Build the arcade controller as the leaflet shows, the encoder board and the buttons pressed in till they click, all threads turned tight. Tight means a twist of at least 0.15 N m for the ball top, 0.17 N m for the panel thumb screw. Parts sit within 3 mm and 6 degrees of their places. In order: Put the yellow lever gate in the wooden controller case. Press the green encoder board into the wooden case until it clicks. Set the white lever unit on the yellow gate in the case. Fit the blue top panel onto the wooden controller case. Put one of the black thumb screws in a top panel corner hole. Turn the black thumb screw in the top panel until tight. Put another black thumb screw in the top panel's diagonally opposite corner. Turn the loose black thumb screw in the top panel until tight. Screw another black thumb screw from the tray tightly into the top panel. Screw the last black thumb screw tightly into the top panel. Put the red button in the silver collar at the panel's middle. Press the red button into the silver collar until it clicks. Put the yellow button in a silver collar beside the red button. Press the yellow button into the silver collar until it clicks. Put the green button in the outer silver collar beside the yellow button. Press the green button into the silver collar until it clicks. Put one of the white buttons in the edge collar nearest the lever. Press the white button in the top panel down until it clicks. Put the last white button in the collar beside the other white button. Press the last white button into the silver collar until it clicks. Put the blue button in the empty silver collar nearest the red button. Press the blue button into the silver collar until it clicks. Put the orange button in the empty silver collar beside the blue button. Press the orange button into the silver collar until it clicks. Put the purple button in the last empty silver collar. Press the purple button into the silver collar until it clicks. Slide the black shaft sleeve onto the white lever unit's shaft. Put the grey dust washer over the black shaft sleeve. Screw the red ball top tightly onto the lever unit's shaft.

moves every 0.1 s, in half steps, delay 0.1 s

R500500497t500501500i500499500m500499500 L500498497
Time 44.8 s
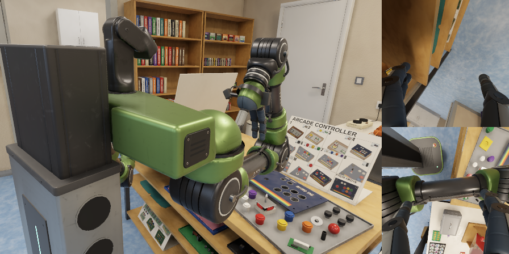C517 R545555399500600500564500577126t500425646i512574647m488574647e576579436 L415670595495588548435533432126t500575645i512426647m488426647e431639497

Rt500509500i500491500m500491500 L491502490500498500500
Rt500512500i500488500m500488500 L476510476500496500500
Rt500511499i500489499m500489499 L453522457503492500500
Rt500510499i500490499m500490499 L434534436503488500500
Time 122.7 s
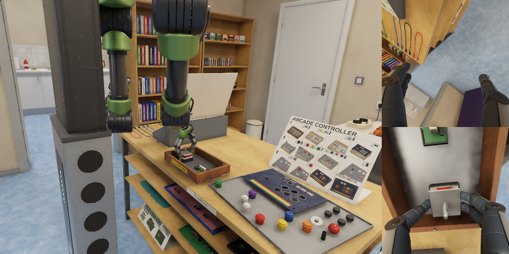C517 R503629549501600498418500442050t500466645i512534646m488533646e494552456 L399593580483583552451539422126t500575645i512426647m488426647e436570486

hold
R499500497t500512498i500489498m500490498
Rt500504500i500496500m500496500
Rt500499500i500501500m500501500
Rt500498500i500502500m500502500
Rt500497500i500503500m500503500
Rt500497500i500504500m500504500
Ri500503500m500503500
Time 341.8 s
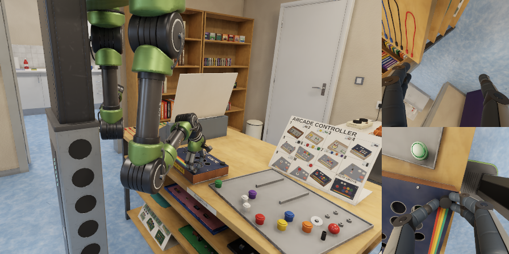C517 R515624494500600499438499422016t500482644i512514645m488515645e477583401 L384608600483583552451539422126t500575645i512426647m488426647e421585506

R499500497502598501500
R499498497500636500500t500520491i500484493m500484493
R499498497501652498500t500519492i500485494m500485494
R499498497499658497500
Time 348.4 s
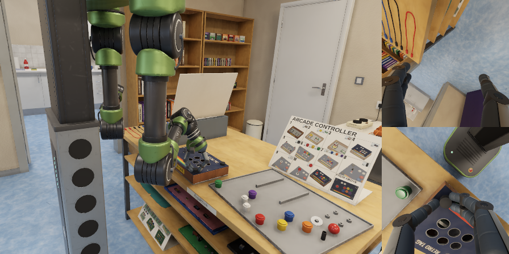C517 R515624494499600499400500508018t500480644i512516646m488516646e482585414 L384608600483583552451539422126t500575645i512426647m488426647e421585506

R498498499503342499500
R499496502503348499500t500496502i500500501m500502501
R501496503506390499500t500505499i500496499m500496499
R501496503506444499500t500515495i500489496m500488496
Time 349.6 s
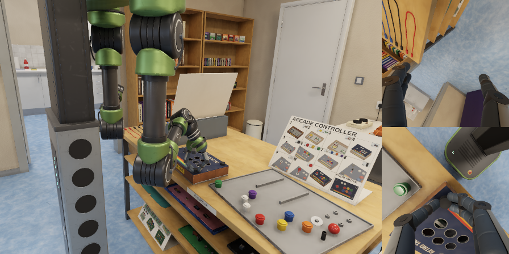C517 R515624494499600501402499519013t500482643i512512645m488513645e482585412 L384608600483583552451539422126t500575645i512426647m488426647e421585506

R501498498498486499500t500498500i500502500m500502500
R501498498500418500500
R501498498500372500500
R499498497500350500500
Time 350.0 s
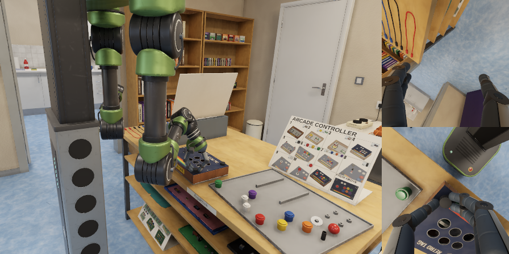C517 R515624494499600500401499512018t500480644i512515645m488515646e482585415 L384608600483583552451539422126t500575645i512426647m488426647e421585506

R498498499501344498500
R498498499503346499500t500496502i500501501m500502501
R501498503504382498500t500503500i500498500m500498500
Rt500513496i500491497m500490497
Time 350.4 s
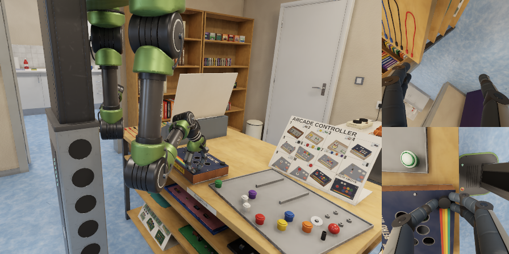C517 R515624494499600498425498433021t500478645i512515646m488516646e478584403 L384608600483583552451539422126t500575645i512426647m488426647e421585506

R502498501504506498500t500523490i500483493m500482493
R499498497503572499500i500484493m500483493
R499498497503620499500t500520491i500484493
R499498497501646498500t500519492i500485494
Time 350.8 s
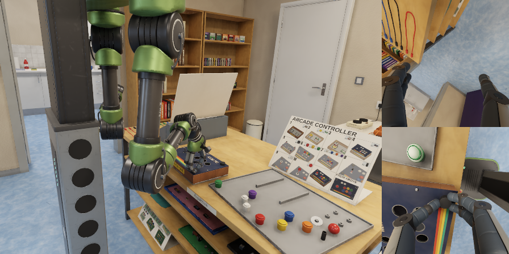C517 R515624494499600499423499436013t500482643i512512645m488513645e477583401 L384608600483583552451539422126t500575645i512426647m488426647e421585506

R499498497501656498500m500486494
R500496496499660497500t500518492i500486494
R500496496499630497500t500517493i500487495
R500496496499582497500
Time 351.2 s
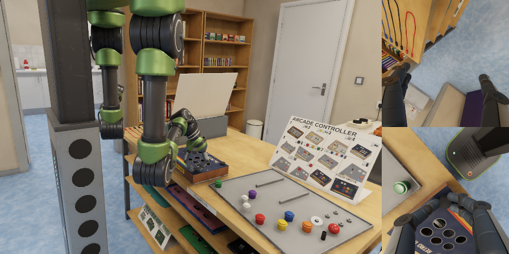C517 R515624494499600500401499515013t500482643i512512645m488513645e482585412 L384608600483583552451539422126t500575645i512426647m488426647e421585506

Rm500486495
hold
Rt500516494i500487495m500487495
Rt500515494
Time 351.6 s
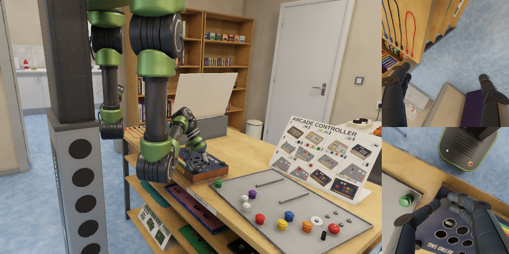C517 R515624494500600500408500539013t500483643i512512645m488513646e483585417 L384608600483583552451539422126t500575645i512426647m488426647e421585506

Rt500510496i500491496m500490496
R501498498500496500500t500503499i500497499m500497499
R503500499500484500500t500499500i500501500m500501500
R503500499500440500500t500498500i500502500m500502500
R503500499500394500500t500498500i500502500m500502500
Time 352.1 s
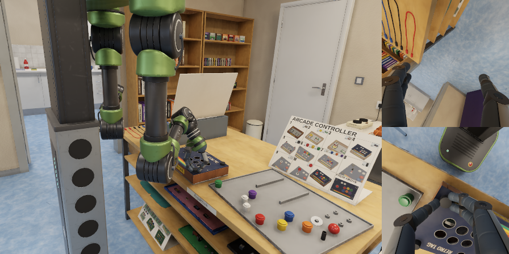C517 R515624494500600500407500536016t500481644i512514646m488515646e483585418 L384608600483583552451539422126t500575645i512426647m488426647e421585506

R501500498500360500500
R501500498500346500500t500500499m500501500
R498498499503344499500t500502500
R500498500503354499500t500501502i500499501m500501501
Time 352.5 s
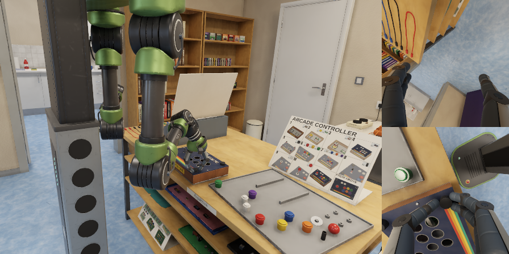C517 R516625494499600498407498464019t500480644i512516646m488516646e480584408 L384608600483583552451539422126t500575645i512426647m488426647e421585506

R501496503506396499500t500498502
R501498503506452499500t500505498i500495498m500494498
R500500500504526498500t500516493i500486494m500484494
R499500497501588498500t500520491i500483493m500481493
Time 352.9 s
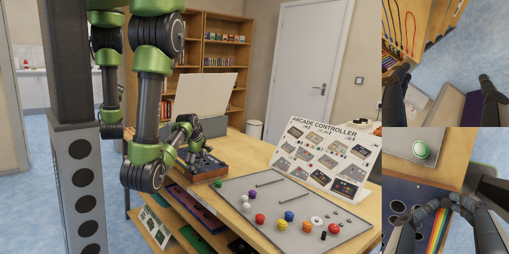C517 R516624494500600499438499422016t500482644i512514646m488516646e476583401 L384608600483583552451539422126t500575645i512426647m488426647e421585506

R501498498501630498500
R501498498501650498500i500487495m500485494
R501496498501658498500t500517493i500488495
R501496498501654498500t500513495i500491497m500488496
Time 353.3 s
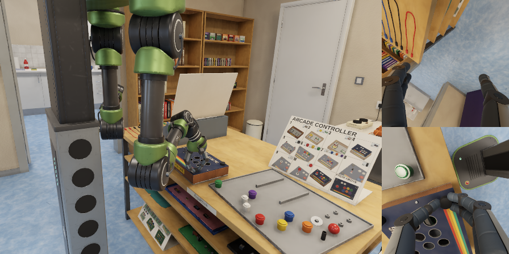C517 R515625494499600500402499478013t500483643i512512645m488514646e480584406 L384608600483583552451539422126t500575645i512426647m488426647e421585506

R501496498499614497500t500505499i500496499m500495499
R501496498498558499500t500499500i500501500m500501500
R502498501498478499500t500498500i500501500m500501500
R502498501500412500500t500497499i500502499m500502499
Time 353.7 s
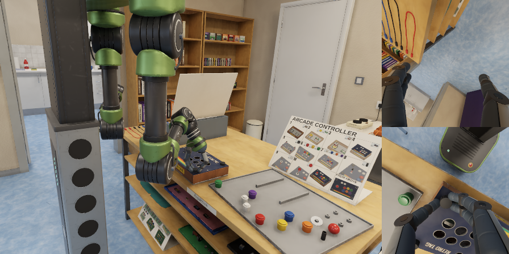C517 R515624494500600500406500535016t500482644i512514646m488516647e483585417 L384608600483583552451539422126t500575645i512426647m488426647e421585506

R500500500500368500500
R498500499500348500500t500499500
R498500499500344500500t500502500
R500498500503348499500t500498502i500500501m500499501
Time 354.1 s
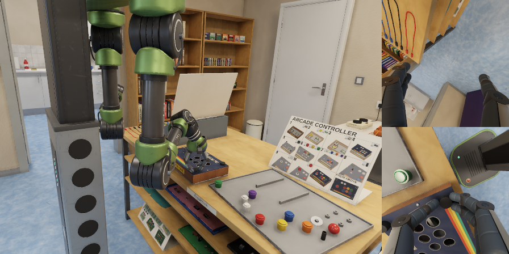C517 R515625494499600499405499468020t500480643i512516645m488517646e481585408 L384608600483583552451539422126t500575645i512426647m488426647e421585506

R502496501506388499500t500500502i500499501m500498501
R502496501506438499500t500501500i500499500m500498499
R500498500504514498500t500512496i500491497m500490496
R499500497501578498500t500520491i500484494m500484493
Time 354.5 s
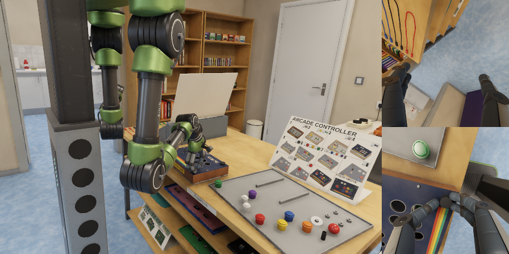C517 R516624494500600499438499421018t500480644i512516646m488516646e476583401 L384608600483583552451539422126t500575645i512426647m488426647e421585506

R501500498500624500500t500520491i500484493m500482493
R501498498500648500500i500486495
R501498498501656498500
R499498497499658497500t500516493i500488495m500485494
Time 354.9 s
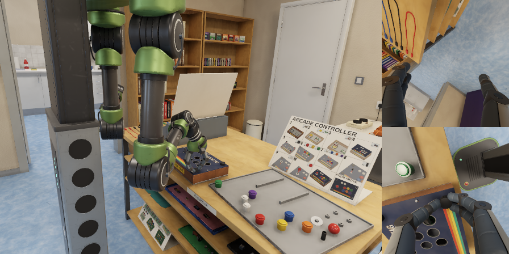C517 R516625494499600499404499474013t500483643i512513645m488514646e480584406 L384608600483583552451539422126t500575645i512426647m488426647e421585506

R501498498499624497500t500507498i500494498m500493498
R501496498499572497500t500499500i500500499m500501500
R501498498498494499500t500498500i500501500m500502500
R500498500500424500500t500498500i500501500
